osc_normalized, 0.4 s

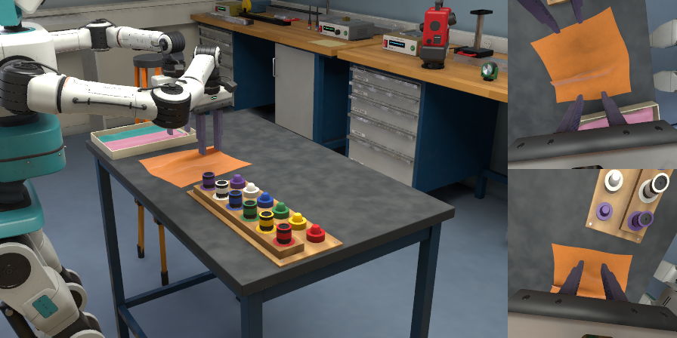R 521 -113 51, 0 4 -100, -97 -23 0, 42. L 491 60 60, 0 -4 -100, -100 0 0, 44. Base. Camera -56 -1547 628, 41 83 -39, 89 -45 -2

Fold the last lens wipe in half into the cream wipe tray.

[0.003, -0.038, -0.042, 0.000, 0.000, 0.000, 0.34, -0.007, 0.052, -0.072, 0.000, 0.000, 0.000, 0.31, 0.000, 0.000, 0.000]
